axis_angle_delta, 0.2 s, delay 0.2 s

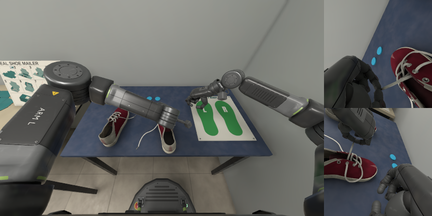R 485 -175 166, -8 4 -100, 47 88 0, 6, tips 18 32 106, 18 62 108, 6 44 74, -10 41 66, -21 39 59. L 455 19 120, 14 38 -91, -98 18 -7, 0, tips 18 -38 107, 19 -52 109, 7 -44 68, -10 -42 60, -22 -40 54. Base. Head 0 46. Camera 99 -2 605, 66 0 -75, 0 -100 0

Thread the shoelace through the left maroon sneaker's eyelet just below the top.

right position: 0.0 0.0 -0.1; gripper: 0.6; thumb: 0.0 0.0 0.0; index: 0.0 0.0 0.0; middle: 0.0 0.0 -0.1; ring: 0.0 -0.1 0.0; little: 0.0 0.0 0.0
left position: 3.3 3.7 2.9; rotation: 0.41 0.22 -0.88 12.7; thumb: 0.0 -0.4 -0.2; index: 0.1 0.4 -0.3; middle: 0.0 0.1 -0.1; ring: 0.0 0.0 -0.1; little: 0.0 0.0 0.0
base: 0.0 0.0 0.0
